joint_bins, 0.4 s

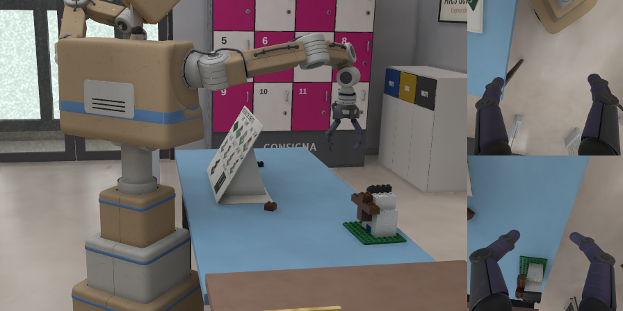R joints 112 51 -127 57 -79 22 137, 423 -545 189, 0 0 -100, 74 -68 0, 77, tips 0 -47 146, 0 47 147. L joints 139 35 -116 128 -69 31 150, 309 239 296, 0 0 -100, -86 50 0, 126, tips 0 75 146, 0 -73 147. Torso joints 487. Base. Camera -1395 -1144 629, 84 48 -24, 49 -87 1

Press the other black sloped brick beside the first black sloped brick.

128 129 128 129 128 128 128 156 128 128 128 128 128 128 128 127 129 129 128 128 130 255 128 128 128 128 128 128 128 189 193 140
